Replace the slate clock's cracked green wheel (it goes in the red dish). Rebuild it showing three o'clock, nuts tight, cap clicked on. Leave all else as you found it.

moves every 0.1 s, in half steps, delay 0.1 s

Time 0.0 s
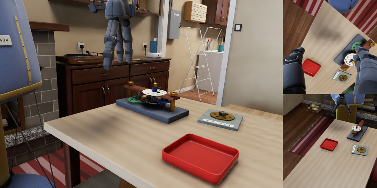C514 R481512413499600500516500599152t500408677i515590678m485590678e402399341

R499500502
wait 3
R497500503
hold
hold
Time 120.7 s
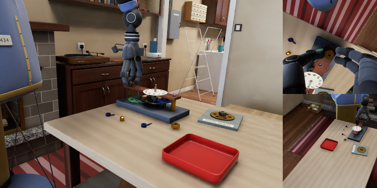C514 R489544471500600500541500591028t500474659i515525660m485524660e449425375

R497502503500592500500e505520491
R497502503500594500500
R498500506500592500500e506518494
R499502504500564500500
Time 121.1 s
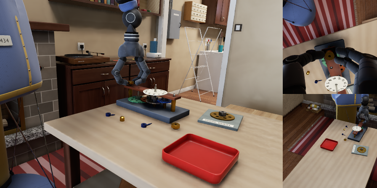C514 R489544471500600500591500542028t500474659i515525660m485524660e450430374

R499500504500526500500
hold
hold
R496502501i500498500m500498500e494486500
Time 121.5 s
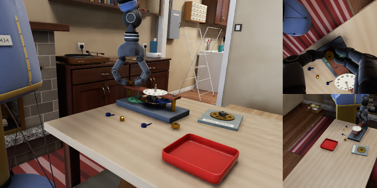C514 R489544472500600500597500522028t500474659i515525660m485524660e451432373

Ri500495500m500495500e491478501
R497500501i500495500
Ri500495500m500495500
Ri500495500m500495500
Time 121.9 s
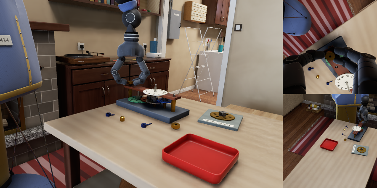C514 R489544471500600500597500523023t500474659i515520660m485520660e450430374

R497502501500496500500i500495500m500495500e494488500
R497500501500478500500i500495500m500501500e489472507
R497500501500456500500t500502500i500499500m500499500
R497500501500432500500t500504499i500499499m500498499e490478505
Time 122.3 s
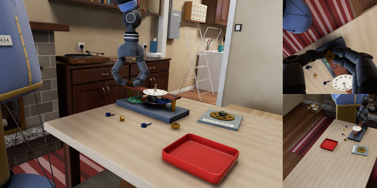C514 R489544471500600500594500534020t500475659i515516661m485518661e449427375

R499500502500416500500t500506498i500497498m500495498
R499500502498408499500t500507497i500495497m500494497e490474509
R499500502498404499500t500506497i500495497m500494497
R499500502500408500500t500507497i500494497m500493497e488472509
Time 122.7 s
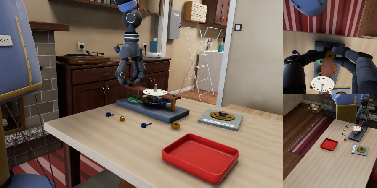C514 R489544471500600500554500584016t500478658i515515660m485516660e448422377

R502500501500414500500e492482504
R502498501500414500500t500507497i500494498
R501500503500408500500
R503500503499406497500
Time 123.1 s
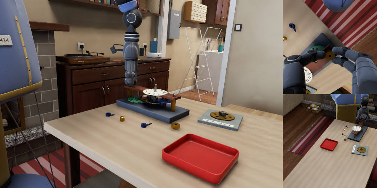C514 R489544471499600500488500599015t500478658i515515660m485516660e446418379

R503500503498404499500
R503500503500404500500e488472515
R502500505500404500500
R502500505498404499500
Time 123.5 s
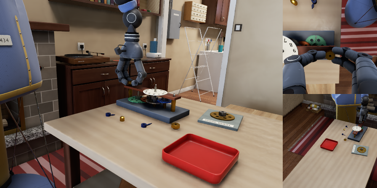C514 R489544471500600500424500565015t500478658i515515660m485515660e445414381

R504500506498404499500e487470519
R502500507500404500500
R502498507500404500500e485470518
R502500507500404500500
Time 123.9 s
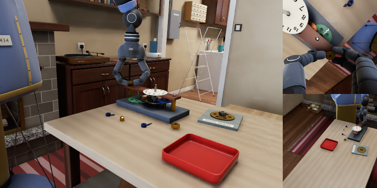C514 R489544471500600500400500496014t500479658i515515660m485516660e442408385

R501500509501404498500e486470522
R501500509501404498500
R499500508498404499500
R499500508498404499500e486472527
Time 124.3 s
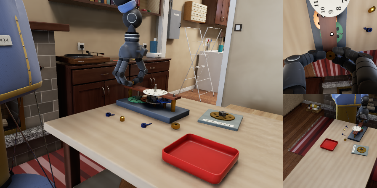C514 R489544471500600500429500429014t500479658i515516660m485516660e439402390

R499500508500404500500e484470526
R499500508500404500500e483470524
R497500508501404498500e484474526
R497500508501404498500e482472526
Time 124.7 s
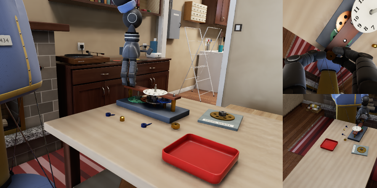C514 R489544471500600500495500400014t500480658i515516660m485517660e436395396

R497500508500404500500
R498500506498404499500
R498500506498404499500
R498500506500402500500e482474532
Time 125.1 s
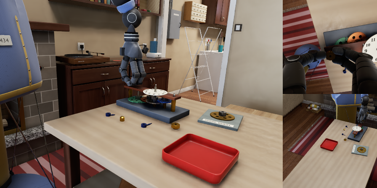C514 R489544471500600500564500423014t500479658i515516660m485517660e433390402

R498500506500416500500
R498500506500454500500
R498500506500486500500
hold
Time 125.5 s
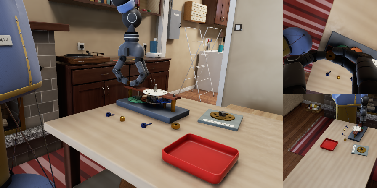C514 R489544471500600500593500463014t500479658i515515660m485516660e430386407

hold
R497500508500502500500t500504498i500495498m500495498e503506492
R497500508500504500500t500501500i500499500m500499500e509514482
R498500506500514500500t500499500i500501500m500501500e515522469
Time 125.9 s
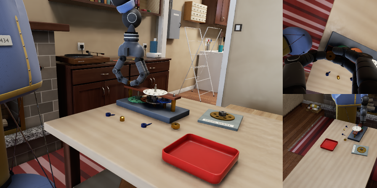C514 R489544471500600500593500463015t500479658i515516660m485517660e430386407

R497502508500530500500t500497500i500502500m500502500e519528464
R500502506500560500500t500496499i500503499m500503499e537560432
R500502506500586500500t500495499i500507499m500505499e543576420
R499502502500598500500t500498500i500507500m500504499
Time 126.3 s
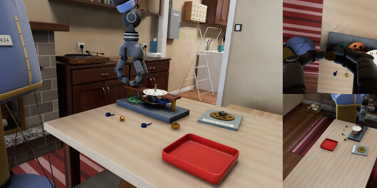C514 R489543472500600501575500434022t500475658i515518660m485522661e435394397

R499502504499600502500i500505500m500503499
R498500506499598502500i500502500m500501500
R501502503500598500500
R502502501500596500500m500499500e509524480
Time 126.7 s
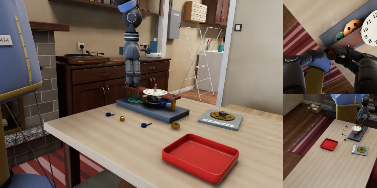C514 R489543472500600500519500402028t500474658i515524660m485525660e441404388

R500502500500596500500
R499500502500598500500
R499500502500598500500e510524484
R500502500500596500500
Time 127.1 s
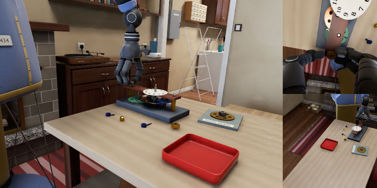C514 R489543472500600500438500421028t500474658i515524660m485524660e443411383

R499502502500596500500
R500502500500596500500e509522486
R500502500500594500500
R498500499500588500500e506518489
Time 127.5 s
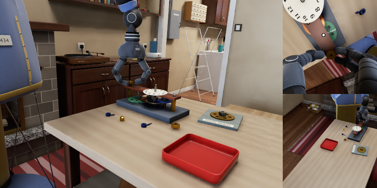C514 R490544471500600500401500484028t500474658i515524660m485524660e446417380

R497502501499586502500e501504498
R497502501499590502500
R497500501500592500500e504514489
R498502499500592500500
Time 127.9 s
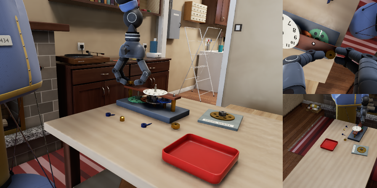C514 R489544471500600500414500551028t500474658i515524660m485524660e447420378

R497500501500592500500e505520487
R496502501500592500500
R497500501500592500500e506520489
R497500501500594500500
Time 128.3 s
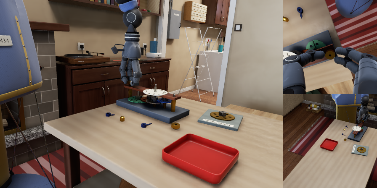C514 R489544471500600500468500595028t500474658i515524660m485524660e448425376

R497502503500594500500e506520489
R496502501500584500500
R497500503500548500500
R497502503500514500500
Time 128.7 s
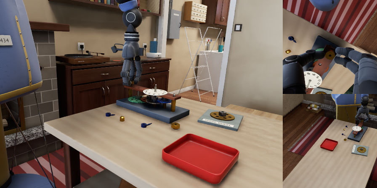C514 R489543471500600500532500595028t500474658i515524660m485524660e450429374

hold
hold
Rt500505500i500495500m500495500
hold
Ri500495500m500495500
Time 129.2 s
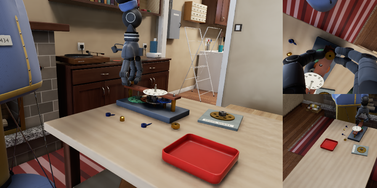C514 R489544471500600500534500594023t500476658i515522660m485522660e450430373

R499500502t500498500i500495500m500495500
Ri500495500m500495500
Ri500495500m500495500
Rt500502499i500499499m500499499
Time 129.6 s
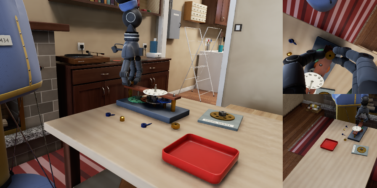C514 R489543471500600500534500594019t500475659i515517660m485517660e450430373

Rt500506498i500498498m500498498
Rt500508497i500496497m500496497
Ri500495497
R499500504500494500500t500507497i500493497m500494498e495486502
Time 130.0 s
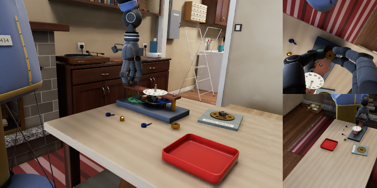C514 R489544471500600500534500594016t500478658i515516660m485516659e450430373

R499500504500476500500e486458516
R499500502500452500500e481450517
R499500502500428500500t500507497i500494498
R501500503500412500500e490474509
